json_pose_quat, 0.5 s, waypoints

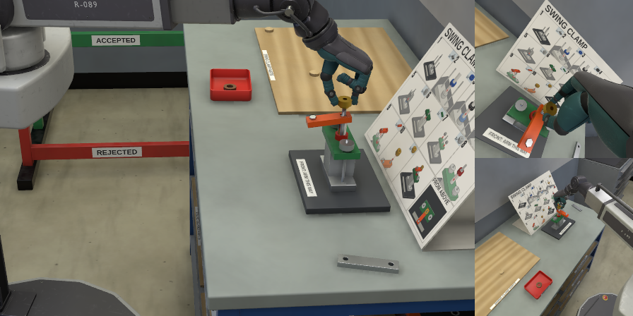R 717 -79 1047, 1 -1 -100, 99 16 1, 6, tips 16 27 122, 16 64 122, 7 33 70, -8 29 64, -17 31 56. Camera 589 -1377 1661, -5 86 -50, 100 7 3
{"arm": {"position": [0.717, -0.079, 1.047], "rotation": [0.007, 0.648, 0.762, -0.001], "gripper": 0.006, "thumb": [0.016, 0.027, 0.122], "index": [0.016, 0.064, 0.122], "middle": [0.007, 0.033, 0.070], "ring": [-0.008, 0.029, 0.064], "little": [-0.017, 0.031, 0.056]}}

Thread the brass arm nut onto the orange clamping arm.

{"arm": {"position": [0.717, -0.079, 1.040], "rotation": [0.002, 0.651, 0.759, 0.000], "gripper": 0.000, "thumb": [0.017, 0.042, 0.117], "index": [0.017, 0.050, 0.120], "ring": [-0.009, 0.029, 0.062], "little": [-0.016, 0.031, 0.057]}}
